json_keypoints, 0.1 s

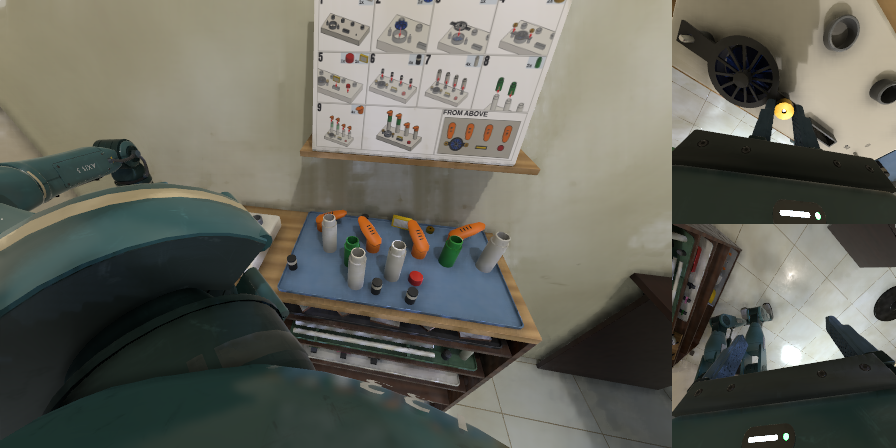R 282 -361 258, 0 0 -100, 0 -100 0, 110. L 38 740 96, 0 0 -100, 91 -42 0, 25. Base. Head 49 41. Camera 84 64 528, 49 57 -66, 76 -65 0
{"right": {"points": [282.4, -361.4, 377.8, 282.5, -296.3, 257.8, 282.4, -426.3, 257.7]}, "left": {"points": [38.5, 740.6, 215.9, 58.5, 730.7, 95.8, 17.7, 749.5, 95.9]}, "base": [0.0, 0.0, 0.000], "head": [0.862, 0.720]}

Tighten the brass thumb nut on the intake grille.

{"right": {"points": [282.3, -361.5, 377.0, 282.3, -296.5, 257.1, 282.2, -426.5, 257.0]}, "left": {"points": [39.6, 741.3, 214.9, 50.0, 726.4, 95.0, 29.2, 754.0, 94.8]}, "base": [-0.1, 0.1, 0.000], "head": [0.860, 0.720]}
